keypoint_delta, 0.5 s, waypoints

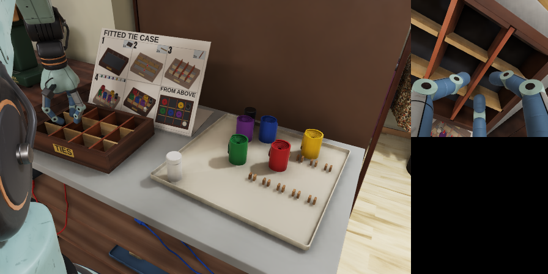R -376 420 768, 1 100 3, -91 -1 42, 31, tips 0 -23 147, 21 12 147, -21 12 146. Base. Camera 488, 1 53 85, 100 -1 0

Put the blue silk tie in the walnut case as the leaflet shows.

R518454500527501488473501511t500485500i513507499m487507500 B500500500
